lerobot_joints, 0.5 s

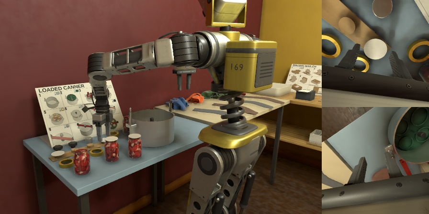R joints 100 42 -99 124 -85 85 -83, 345 -128 258, 0 -1 -100, 27 96 0, 41. L joints 78 33 -112 66 93 -60 63, 519 246 42, 0 0 -100, 49 -87 0, 66. Torso joints 480. Base. Camera -482 821 469, 70 -67 -24, -69 -73 0
{"right_j1.pos": 100.3, "right_j2.pos": 42.1, "right_j3.pos": -98.6, "right_j4.pos": 124.2, "right_j5.pos": -84.8, "right_j6.pos": 84.6, "right_j7.pos": -83.0, "right_grip.pos": 37, "left_j1.pos": 78.4, "left_j2.pos": 33.4, "left_j3.pos": -112.2, "left_j4.pos": 66.3, "left_j5.pos": 92.8, "left_j6.pos": -59.9, "left_j7.pos": 63.3, "left_grip.pos": 60, "t1.pos": 479.9, "forward.pos": 0.0, "left.pos": 0.0, "turn_left.pos": 0.0}

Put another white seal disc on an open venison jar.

{"right_j1.pos": 100.3, "right_j2.pos": 42.1, "right_j3.pos": -98.7, "right_j4.pos": 124.2, "right_j5.pos": -84.9, "right_j6.pos": 84.6, "right_j7.pos": -83.0, "right_grip.pos": 37, "left_j1.pos": 77.7, "left_j2.pos": 32.3, "left_j3.pos": -113.8, "left_j4.pos": 64.5, "left_j5.pos": 93.7, "left_j6.pos": -58.0, "left_j7.pos": 62.6, "left_grip.pos": 60, "t1.pos": 480.4, "forward.pos": 0.0, "left.pos": 0.0, "turn_left.pos": 0.0}
